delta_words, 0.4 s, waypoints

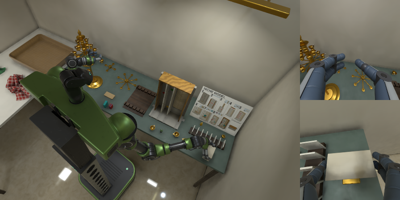R 562 1409 484, 55 77 -32, -51 1 -86, 106, tips 0 -62 145, 12 61 147, -12 60 146. L -343 1054 1120, 36 35 87, 92 1 -38, 24, tips 0 21 145, 12 -20 147, -12 -20 146. Base. Camera 2276, 5 83 56, 100 -6 0

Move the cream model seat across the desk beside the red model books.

R right 0 close 23t500511501i500492501m500491501 L right 0 open 1t500500500i500500500m500500500 B500500500
